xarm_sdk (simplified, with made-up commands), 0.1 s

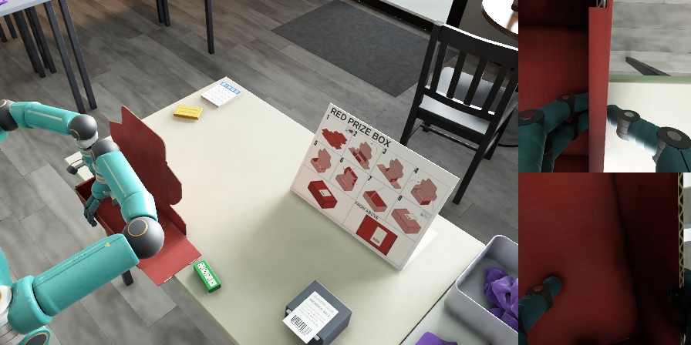R 461 8 828, -14 4 -99, -97 18 14, 92, tips 0 -53 147, 12 54 147, -12 58 147. L 504 128 826, 1 0 -100, 2 100 1, 6, tips 0 7 141, 12 -16 144, -12 -16 147. Base. Camera 163 -921 1913, 49 50 -72, 73 -68 2
right.set_servo_cartesian([460.8, 7.7, 827.6, 171.7, 0.9, -100.4])
right.set_gripper_position(621)
right.move_thumb(0.0, -53.5, 146.8)
right.move_index(11.5, 53.7, 146.9)
right.move_middle(-11.5, 58.0, 146.6)
left.set_servo_cartesian([504.0, 128.1, 826.4, 179.7, 0.7, 179.0])
left.set_gripper_position(37)
left.move_thumb(0.0, 6.8, 141.2)
left.move_index(11.5, -16.1, 144.3)
left.move_middle(-11.5, -15.6, 147.3)
base.move(0.0, 0.0, 0.0)

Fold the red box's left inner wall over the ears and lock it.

right.set_servo_cartesian([458.8, 4.7, 812.1, 168.4, 0.1, -100.8])
right.set_gripper_position(609)
right.move_thumb(0.0, -51.4, 148.8)
right.move_index(11.5, 53.7, 146.8)
right.move_middle(-11.5, 59.0, 146.6)
left.set_servo_cartesian([505.3, 129.7, 840.4, 179.2, 0.2, 179.1])
left.set_gripper_position(70)
left.move_thumb(0.0, 10.8, 142.2)
left.move_index(11.5, -18.1, 144.4)
left.move_middle(-11.5, -17.6, 147.3)
